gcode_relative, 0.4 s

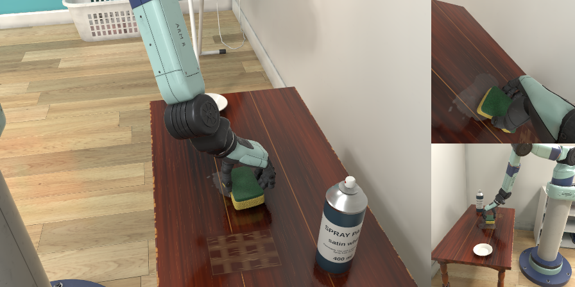R 526 81 487, 0 0 -100, 97 25 0, 49, tips 16 11 125, 21 75 126, 4 74 125, -13 71 122, -28 85 109. Camera 382 -581 1095, 10 80 -60, 99 -15 -3

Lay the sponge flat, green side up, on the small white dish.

G91 G1 X14.8 Y-8.3 Z-14.6 A0.0 B0.0 C0.0 S33.5
